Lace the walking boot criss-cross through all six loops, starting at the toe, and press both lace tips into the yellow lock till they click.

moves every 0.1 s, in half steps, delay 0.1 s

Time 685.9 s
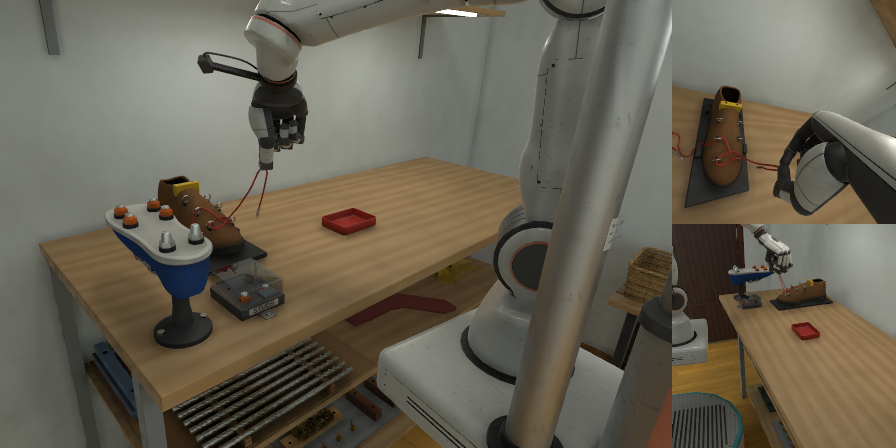C522 R471565472499600501493499600000t524559656i526575657m509563592r486560582l469558575e575480403

R532516463496516496500
R529516466497514497500
R529516466497514497500
R528516469497514497500
R527516470499512499500
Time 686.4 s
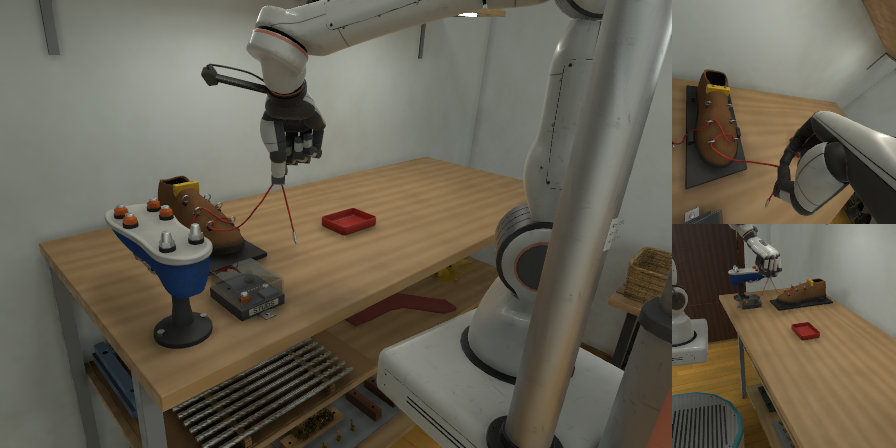C522 R478569463500600501507499600000t524559656i526575657m509563592r486560582l469558575e579480401

R521512476499510499500
R513506485499506499500
R507504493
Rt500504497i500497498m500500502r500500501l501500501
Rm500499503r500499502l501499502
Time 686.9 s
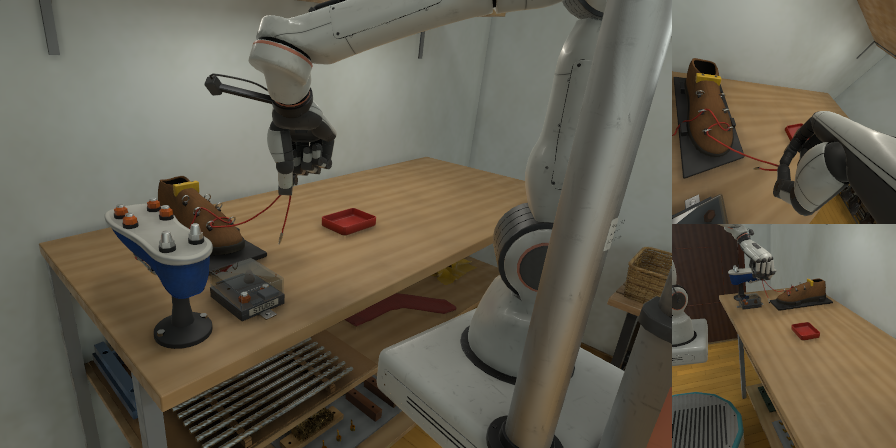C522 R482571458500600501514499599000t524559656i526575657m509563592r486560582l469558575e581480401

R503498500499500499500m500499503r500499502
Rm499500503r500499502l500499502
hold
hold
Rm500500501
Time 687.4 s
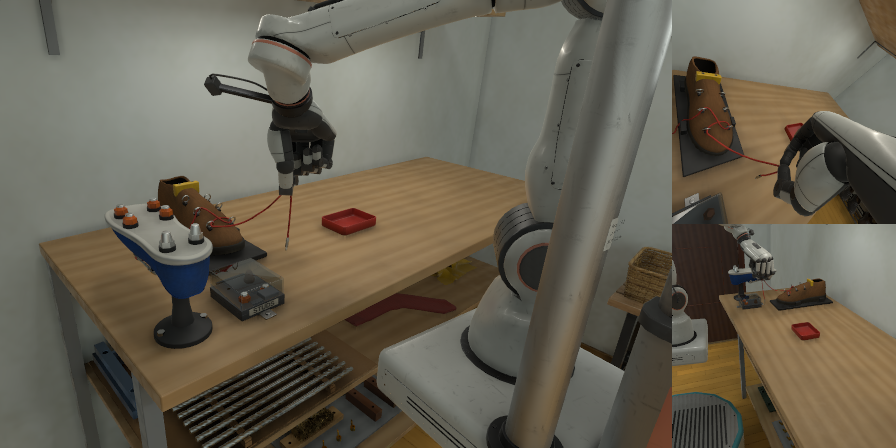C522 R482571458501600500514500599000t524558656i526575657m509562596r486558585l469557577e580480401

hold
hold
hold
hold
hold
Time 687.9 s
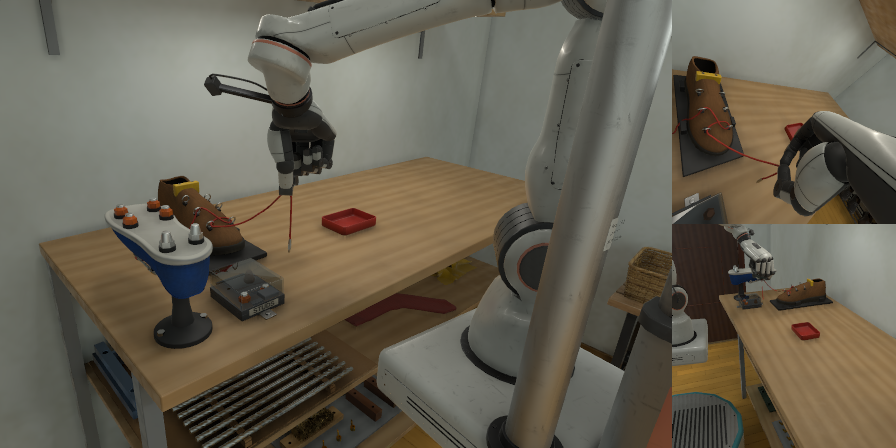C522 R482571458501600500514500599000t524558656i526575657m509562596r486558585l469557577e580480401

hold
hold
hold
hold
hold
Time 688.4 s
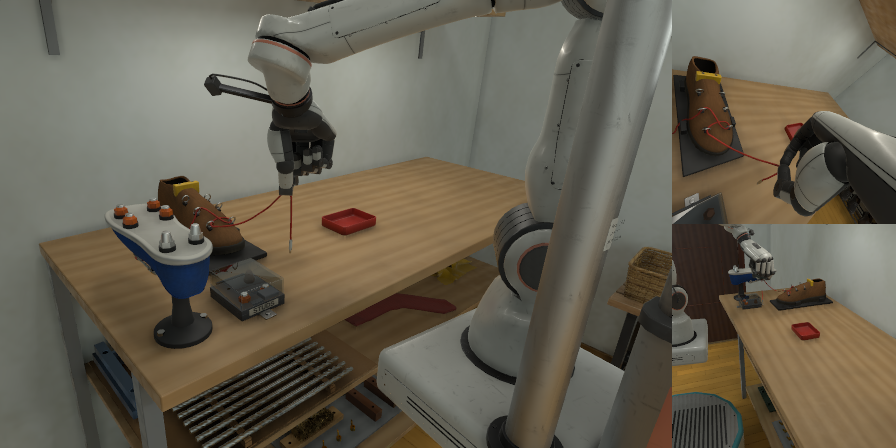C522 R482571458501600500514500599000t524558656i526575657m509562596r486558585l469557577e580480401

hold
R506500500499502501500
R511502498499504501500
R519502494500506500500
R523504490500506500500
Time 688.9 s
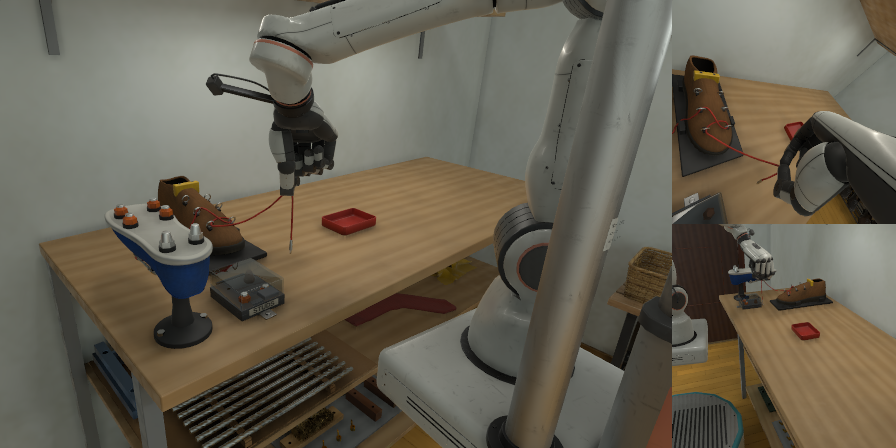C522 R484571457500600500516500599000t524558656i526575657m509562596r486558585l469557577e582480401

R526504490500508500500
R527504491500508500500
R527504491500506500500
R524506491500506500500
R522504491
